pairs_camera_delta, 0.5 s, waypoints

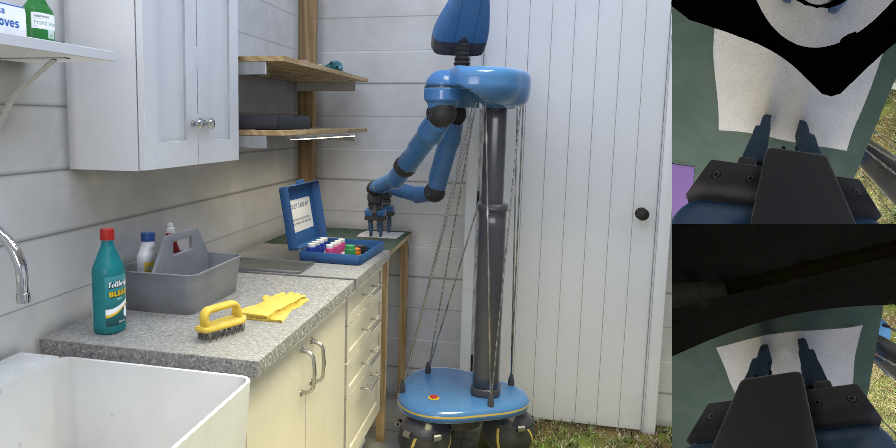R 237 29 3617, -1 99 14, 96 5 -28, 40. L 190 47 3471, 4 95 30, 96 5 -29, 37. Base. Camera 538, 1 -99 -14

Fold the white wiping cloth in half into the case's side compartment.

R: position x=-1 y=+3 z=+0 rotation rx=+0.2 ry=+0.0 rz=+0.0 grip=-3 | L: position x=-1 y=+3 z=+1 grip=-8 | base forward=+0 left=+0 turn_left=+0.0
